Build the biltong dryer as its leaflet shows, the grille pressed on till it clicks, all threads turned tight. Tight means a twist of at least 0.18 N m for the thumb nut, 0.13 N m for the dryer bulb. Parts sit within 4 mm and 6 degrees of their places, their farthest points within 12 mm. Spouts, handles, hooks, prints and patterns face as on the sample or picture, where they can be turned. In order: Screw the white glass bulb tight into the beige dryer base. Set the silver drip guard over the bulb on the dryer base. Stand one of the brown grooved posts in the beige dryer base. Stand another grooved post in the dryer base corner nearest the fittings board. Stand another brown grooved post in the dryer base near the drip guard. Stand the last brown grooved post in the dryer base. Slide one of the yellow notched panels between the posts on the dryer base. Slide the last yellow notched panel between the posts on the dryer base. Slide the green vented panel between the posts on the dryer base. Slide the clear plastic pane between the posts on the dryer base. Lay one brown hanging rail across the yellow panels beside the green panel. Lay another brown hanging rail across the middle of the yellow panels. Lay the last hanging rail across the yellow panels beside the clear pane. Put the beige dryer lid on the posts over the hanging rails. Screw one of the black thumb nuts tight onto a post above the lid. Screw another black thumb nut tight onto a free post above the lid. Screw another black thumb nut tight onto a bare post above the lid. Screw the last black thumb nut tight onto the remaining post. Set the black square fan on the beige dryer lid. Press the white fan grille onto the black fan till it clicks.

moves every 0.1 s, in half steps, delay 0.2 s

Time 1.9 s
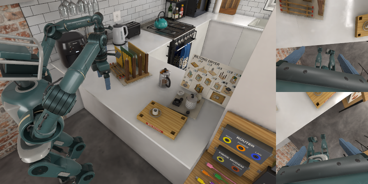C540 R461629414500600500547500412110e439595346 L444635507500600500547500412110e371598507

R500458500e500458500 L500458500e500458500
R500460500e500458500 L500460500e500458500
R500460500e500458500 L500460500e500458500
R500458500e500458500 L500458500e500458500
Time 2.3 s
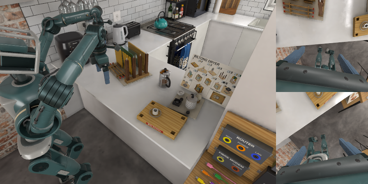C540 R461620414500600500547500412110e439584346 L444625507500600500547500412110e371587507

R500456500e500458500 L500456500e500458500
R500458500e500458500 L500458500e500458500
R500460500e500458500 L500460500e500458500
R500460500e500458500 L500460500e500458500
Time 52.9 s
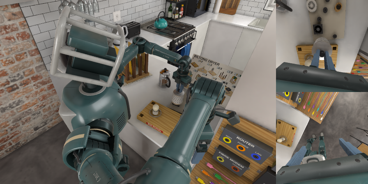C540 R544622320500600500502500400110e499578261 L566678454501600501561500421016e501615495

L394482467
L398494467500498500500
L410504472
L438528481
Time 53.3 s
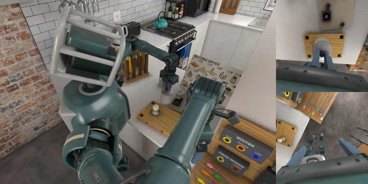C540 R544622320500600500502500400110e499578261 L544673447501600501562500421016e489616500

L469548490
L491562496500498502500
L498564500
L500562500
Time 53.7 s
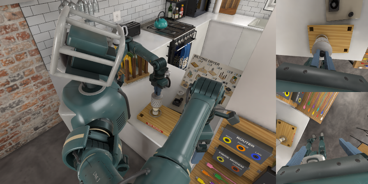C540 R544622320500600500502500400110e499578261 L533679444501600501562500422016e486619502

L500556500
L500536500
hold
hold
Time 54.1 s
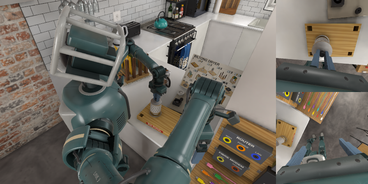C540 R544622320500600500502500400110e499578261 L533692444500600501563500422016e487622501

hold
hold
L502508500e502494500
L502518500
L502520498
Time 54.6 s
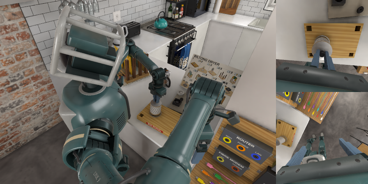C540 R544622320500600500502500400110e499577261 L533693444501600501563500422016e487622501

L500518500
L500510500
hold
hold
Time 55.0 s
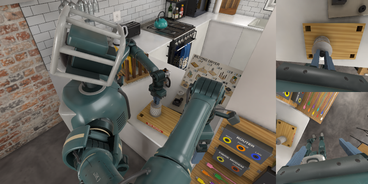C540 R544622320500600500502500400110e499577261 L534697444501600501563500422016e488622501

L500502500
hold
hold
L500504500500500500521
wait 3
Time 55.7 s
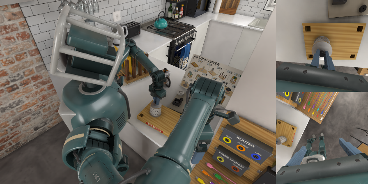C540 R544622320500600500502500400110e499577261 L534697444501600501563500422023e488622501

hold
hold
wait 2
L500468502500500500509
L496438509500498500500
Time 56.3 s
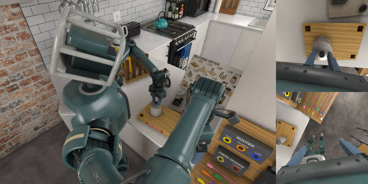C540 R544622320500600500502500400110e499577261 L534697444501600501563500422037e489622501

L484440546500484500500
L469462584500468500500
L463472603498462500500
L461474605500460502500
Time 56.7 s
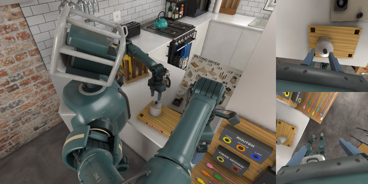C540 R544622320500600500502500400110e500577261 L531686453501600501571500430046e476623504

L463474605500460502500e395536497
L465474605500460500500
L462474607500462500500
L462474607502462502500
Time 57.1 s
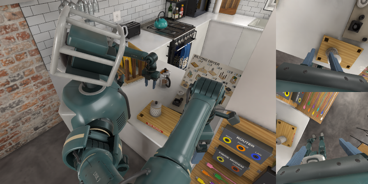C540 R544622320500600500502500400110e499578261 L523681475501600500588499453046e453630504

L463474605502460502500e450526485
L465474605502460500500
L465474605502460500500
L462476607502460500500e471482493
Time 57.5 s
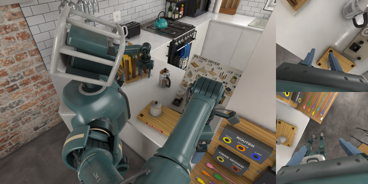C540 R544622320500600500502500400110e499577261 L515675497500600500598500480046e441635501

L462474607500460500500e474464495
L462472607502462500500e482466497
L465472605502462500500e498470502
L465474605502462502500e504476503
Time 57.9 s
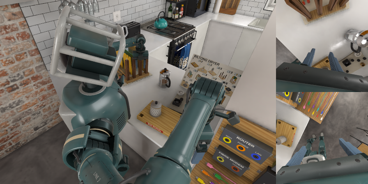C540 R544622320500600500502500400110e499577261 L507669520500600500600500509046e435631500

L465474605502460502500
L465472603502460500500
L469476594502466500500
L474480579500472500500
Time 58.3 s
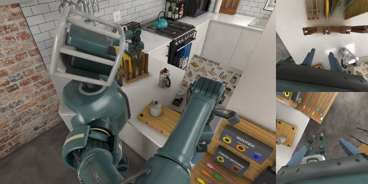C540 R544622320500600500502500400110e499577261 L499664541500600500593500537046e438627501

L485490548502482500500
hold
hold
hold
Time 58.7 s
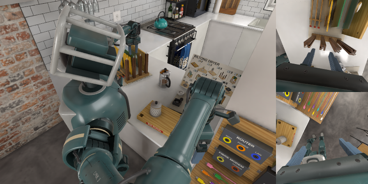C540 R544622320500600500502500400110e499577261 L495661552500600500587500549046e442625502

L502500500
hold
L502516500
L502544500
L500566502e492508497
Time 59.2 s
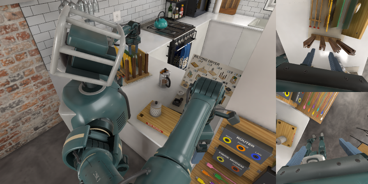C540 R544622320500600500502500400110e499577261 L495661552500600501587500549046e442625502

L500572502e492514497
L500572500
L500568500
L500552500
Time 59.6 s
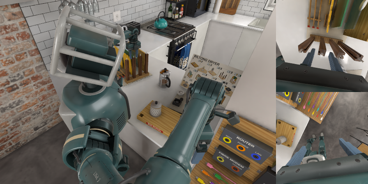C540 R544622320500600500502500400110e499578261 L495675553499600501587500549046e440627501

L500526500
hold
hold
L500498500500500500460
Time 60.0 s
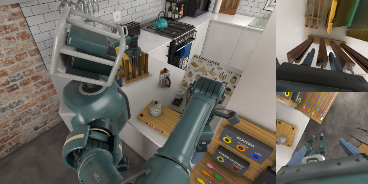C540 R544622320500600500502500400110e499578261 L495684553499600501587500549046e440627501

L500500500500500500460
L500500500500500500460
L500500500500500500467
hold
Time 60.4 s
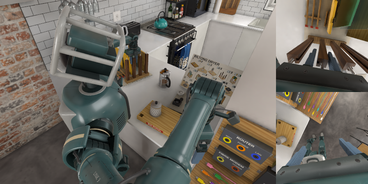C540 R544622320500600500502500400110e499578261 L495684553499600501587500549032e440627501

hold
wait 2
L500470500
L502442498500502500500
L505434485500508502500
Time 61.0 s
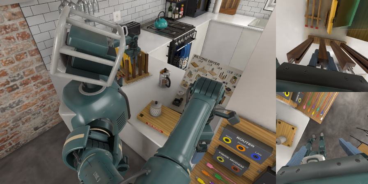C540 R544622320500600500502500400110e499578261 L495684553500600501587500549024e440627501

L512444468500516500500
L525458440500532500500e491506496
L536468415498544500500
L540472402498552500500
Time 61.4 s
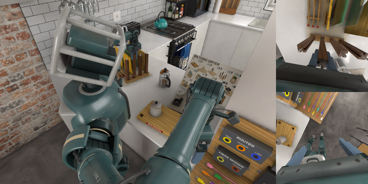C540 R544622320500600500502500400110e499578261 L497671548499600501591500542024e438626501

L541474398498552500500
L541474398500552500500
L542472400500554500500
L542472400498554500500
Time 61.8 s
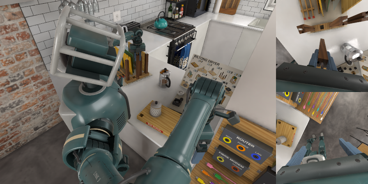C540 R544622320500600500502500400110e499578261 L506665528500600501600500506024e437626500

L543474398498554500500
L541474398498552500500
L541474398500552500500
L543472398500552500500
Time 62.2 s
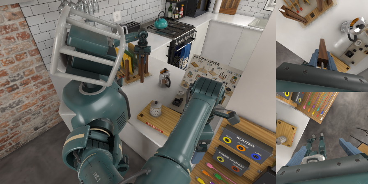C540 R544622320500600500502500400110e499578261 L514659507500600501595500468024e443625502

L542472400498554500500
L542474400498554502500
L542474400500552500500
L542472400500552500500
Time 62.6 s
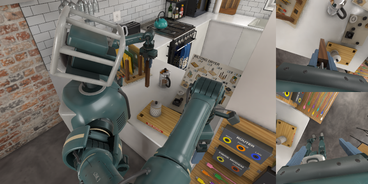C540 R544622320500600500502500400110e499578261 L523653485500600501575500434024e457624505

L540474400498552500500
L540478400498552500500e598484485
L543484398500552500500e599476479
L543490398500554500500e601478471
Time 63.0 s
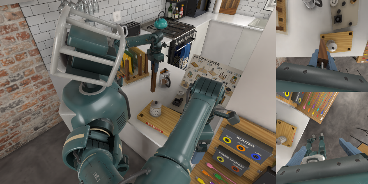C540 R544622320500600500502500400110e499578261 L532648464500600500545500411024e477622504

L543498398500554500500
L543506398498554500500
L542514400498552500500e588488453
L539534405498548500500e576492453
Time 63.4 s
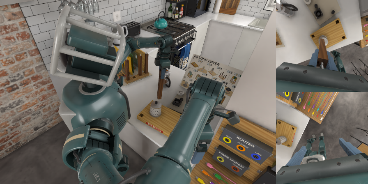C540 R544622320500600500502500400110e499577261 L541647442500600501508501400024e499618496

L536554413500544498500
L533566417500544498500
L533568419500544500500
L533568419498542500500
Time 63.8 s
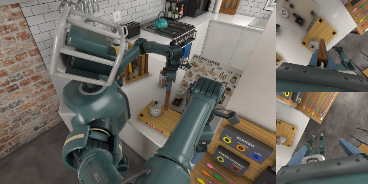C540 R544622320500600500502500400110e499577261 L549655423500600500473500404024e515619485

L532568422498540500500
L528564436498534500500
L520556455500524500500
L510534477500512498500
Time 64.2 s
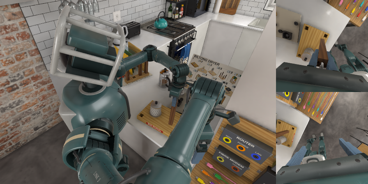C540 R544622320500600500502500400110e499577261 L555667408500600499448500415024e524623476

hold
hold
hold
hold
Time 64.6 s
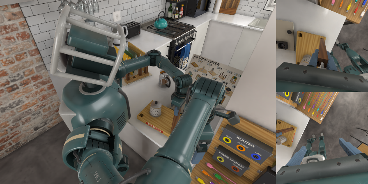C540 R544622320500600500502500400110e499577261 L557675402501600499439500421024e528627471

hold
L500506502
L498514502
L498520500
L500518500
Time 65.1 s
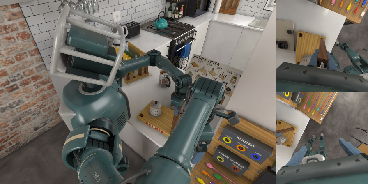C540 R544622320500600500502500400110e499577261 L557676402501600499439500421024e527628471

hold
hold
L500510500
L500518500
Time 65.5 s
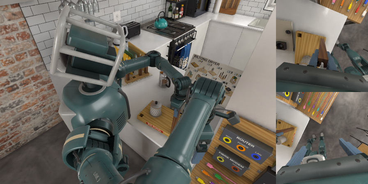C540 R544622320500600500502500400110e499577261 L557678402501600499439500421024e527629472

L500526500
L500530502
L500534502
L500536502
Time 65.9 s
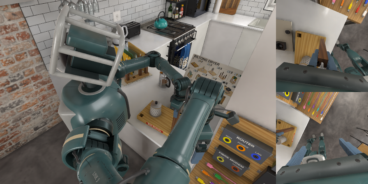C540 R544622320500600500502500400110e499577261 L557680402501600499439500421024e527629471

L500536502
L500536502
hold
L500524502
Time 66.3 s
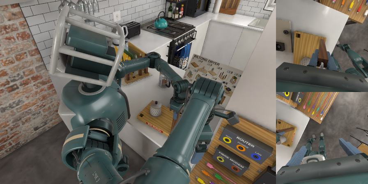C540 R544622320500600500502500400110e499577261 L557684402501600499439500421024e527631472

hold
hold
L500512502
L500502502
L500498502
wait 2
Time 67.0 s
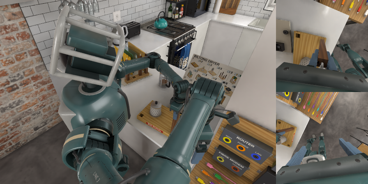C540 R544622320500600500502500400110e499578261 L557684402501600499439500421024e527631472

hold
L502498500
L502498498
hold
hold
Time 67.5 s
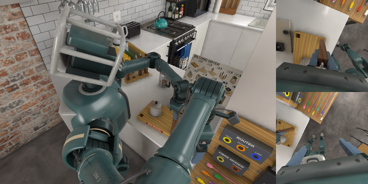C540 R544622320500600500502500400110e499577261 L557684402501600499439500421024e527631472

hold
L500498500500500500522
hold
L500500500
